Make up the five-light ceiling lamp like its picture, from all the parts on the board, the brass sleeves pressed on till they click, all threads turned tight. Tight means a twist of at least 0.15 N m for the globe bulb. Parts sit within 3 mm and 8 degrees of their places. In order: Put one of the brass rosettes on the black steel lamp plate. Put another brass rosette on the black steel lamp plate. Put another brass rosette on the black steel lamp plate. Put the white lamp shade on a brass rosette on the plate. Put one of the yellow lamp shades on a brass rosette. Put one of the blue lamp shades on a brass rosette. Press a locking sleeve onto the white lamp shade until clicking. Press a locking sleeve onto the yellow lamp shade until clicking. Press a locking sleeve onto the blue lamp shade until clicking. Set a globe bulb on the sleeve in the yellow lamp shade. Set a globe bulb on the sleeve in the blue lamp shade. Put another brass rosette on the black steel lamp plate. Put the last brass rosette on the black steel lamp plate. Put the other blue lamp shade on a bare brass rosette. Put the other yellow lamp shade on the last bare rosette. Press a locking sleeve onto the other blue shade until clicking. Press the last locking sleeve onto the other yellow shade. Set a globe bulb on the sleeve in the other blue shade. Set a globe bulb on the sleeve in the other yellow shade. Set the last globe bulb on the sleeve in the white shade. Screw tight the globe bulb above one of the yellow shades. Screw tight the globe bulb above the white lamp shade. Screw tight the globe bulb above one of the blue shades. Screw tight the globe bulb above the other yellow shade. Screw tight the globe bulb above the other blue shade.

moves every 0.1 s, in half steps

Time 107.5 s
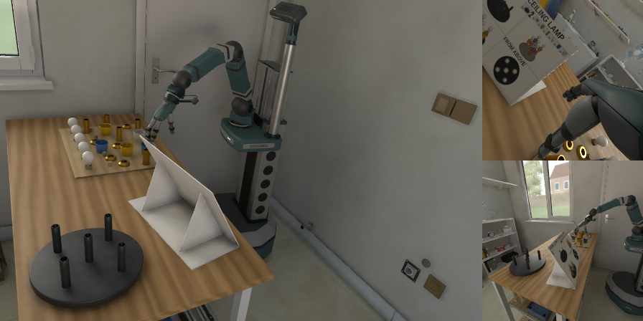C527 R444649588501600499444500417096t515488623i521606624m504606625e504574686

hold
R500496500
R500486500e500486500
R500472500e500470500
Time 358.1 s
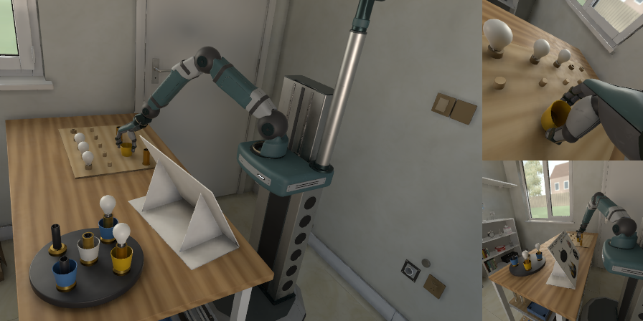C527 R398686625500600500408500540054t515512625i521583626m505578626e482569593

Rt500504500i500496500m499495500
Rt500499500i500496500m499499500
Ri500495500
Ri500494500
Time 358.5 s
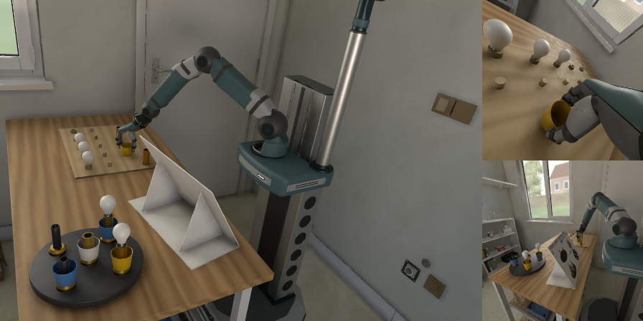C527 R398686625500600500408500540051t515511625i521578626m504577626e482569593

Ri500494500
Rt500503500i500498500m500498500
Rt501511499i500496499m501496499
Rt501517498i500492498m501494498
R500498500t501518498i499490498
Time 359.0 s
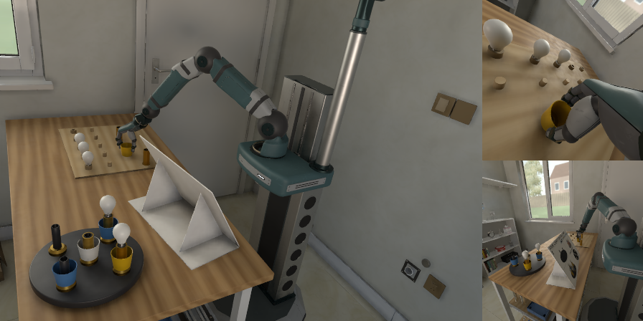C527 R398686625500600500408500540047t515513624i522576625m504575625e482569593

R500486500t501518498i499488498m500493499
R500474494
R498464466500496500500
R493460436500490500500
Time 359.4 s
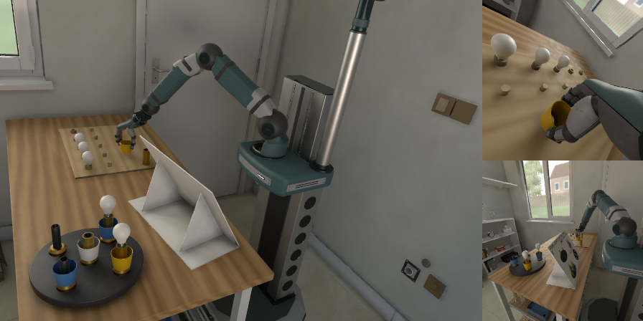C527 R398680621500600500407500538047t515513624i521575625m504575626e483566591

R491462409500484500500
R491466395500482500500
R490470383500480500500
R490472373500478500500
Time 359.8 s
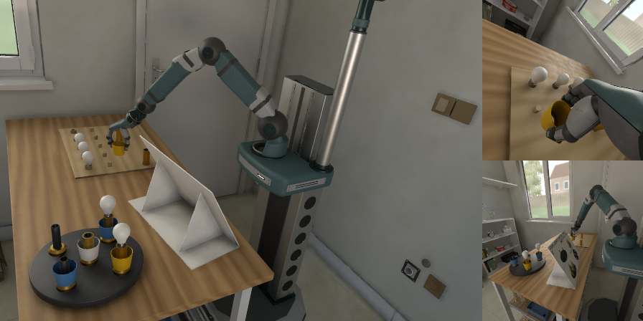C527 R396673598499600500403499524047t515513624i521575625m504574626e486559581

R491476367500476498500
R489476365500476498500
R489476365500476500500
R491478365500476500500
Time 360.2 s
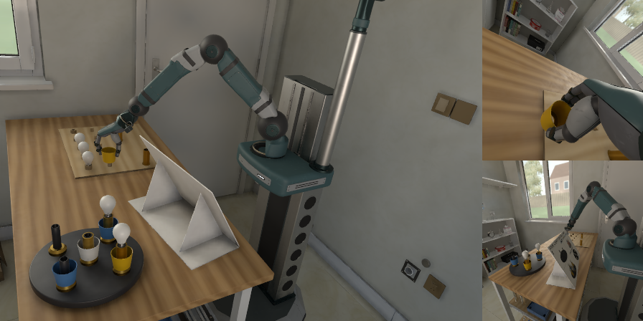C527 R395668571500600500400500506047t515513624i521575625m504574626e487555570

R493478363498476500500
R493478363498476500500
R493478363500476500500
R495480364500476500500
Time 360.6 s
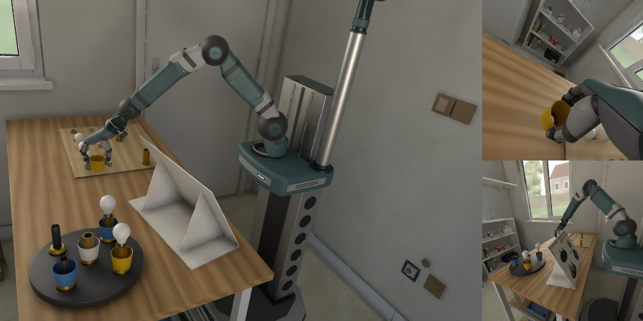C527 R393663543500600500401500488047t515513624i521575625m504574626e488554559

R495480366498478500500
R497480364498478500500
R499478364500478500500
R499478366500478500500
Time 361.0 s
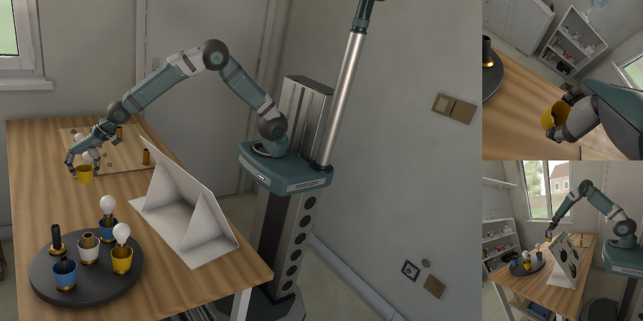C527 R393658514500600500404500471047t515513624i521575625m504574626e489555548

R501478366500478500500
R501478366498480502500
R503478366498480502500
R505478370500480500500
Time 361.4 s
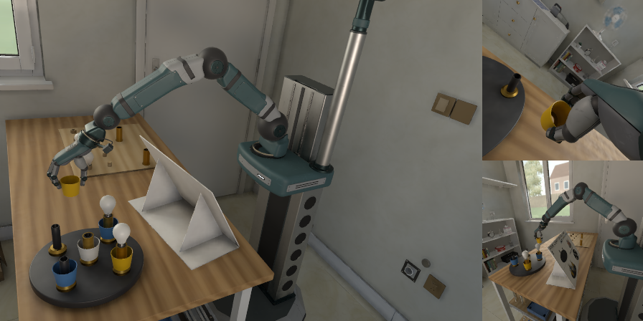C527 R393654487500600500410500457047t515513624i521575625m504574626e488560537

R506480374500482500500
R508480382498484500500
R509484394498486502500
R511488406498488502500
